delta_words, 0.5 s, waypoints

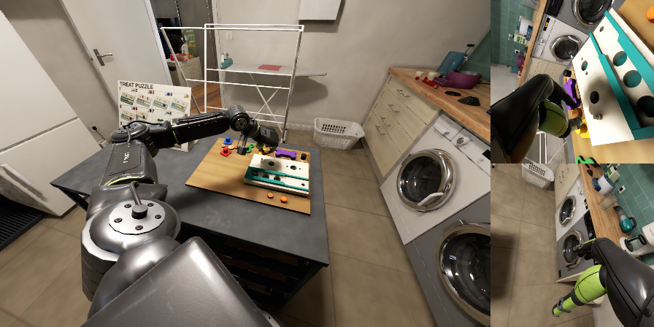R 474 162 -42, 0 100 0, 71 0 71, 96, tips 15 -12 123, 21 106 124, 4 106 125, -13 107 122, -28 104 102. L 91 419 541, 6 90 43, -100 3 8, 8, tips 14 -28 124, 16 -58 126, 7 -45 64, -10 -42 57, -22 -41 51. Base. Head 45 42. Camera 508, 0 67 74, 100 0 0

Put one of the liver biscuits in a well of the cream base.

R away 1 tipaway 0 L right 21 down 22 near 24 ccw 4 tipright 1 close 8t501493498i501506498m500500499r500500500l500499500 B500500500 E500500
